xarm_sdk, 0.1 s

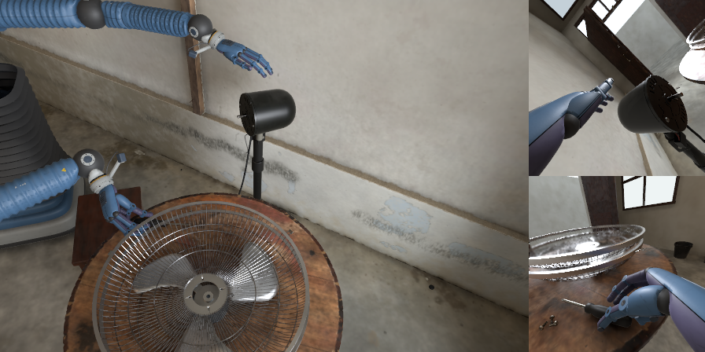R 658 -750 699, 71 -23 -67, -31 -95 0, 33, tips 15 16 144, 23 62 142, 6 67 142, -9 34 62. L 1067 -359 885, 35 -34 -87, -62 61 -49, 6, tips 62 -120 84, 26 -136 133, 1 -146 137, -19 -135 133. Camera 765 -1476 1616, 23 65 -73, 96 -29 5
right.set_servo_cartesian([657.7, -750.0, 698.9, -179.8, -48.1, -18.5])
right.set_gripper_position(242)
right.move_thumb(14.7, 16.4, 144.4)
right.move_index(23.2, 62.3, 141.7)
right.move_middle(5.7, 66.9, 142.0)
right.move_ring(-8.9, 33.9, 62.2)
left.set_servo_cartesian([1067.3, -358.7, 884.7, -151.0, 0.4, -134.4])
left.set_gripper_position(46)
left.move_thumb(61.9, -120.0, 83.7)
left.move_index(26.5, -136.2, 132.6)
left.move_middle(0.7, -146.5, 137.3)
left.move_ring(-18.7, -134.7, 133.2)

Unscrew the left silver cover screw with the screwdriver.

right.set_servo_cartesian([657.7, -749.9, 699.1, -179.8, -48.1, -18.4])
right.move_thumb(15.2, 16.9, 144.4)
right.move_index(23.2, 64.4, 141.7)
right.move_middle(6.7, 65.8, 142.0)
right.move_ring(-8.9, 31.9, 68.2)
left.set_servo_cartesian([1067.4, -358.6, 884.5, -151.0, 0.4, -134.4])
left.move_thumb(61.5, -120.8, 83.5)
left.move_index(26.3, -136.0, 132.4)
left.move_middle(0.6, -146.4, 137.4)
left.move_ring(-18.8, -134.7, 133.2)
